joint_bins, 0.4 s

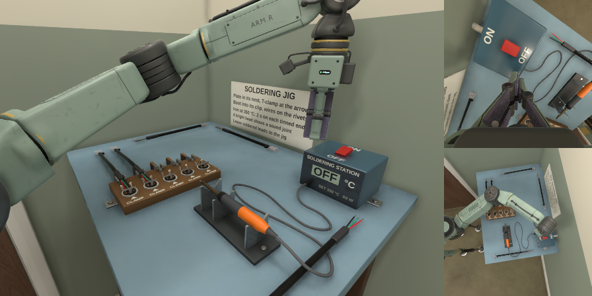R joints -25 106 74 75 -103 -109 12, 774 -140 131, -1 0 -100, -92 -40 1, 0. Torso joints 524. Base. Camera 325 -343 283, 62 68 -38, 74 -68 0

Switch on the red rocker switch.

156 129 136 89 138 129 200 1 128 128 128 128
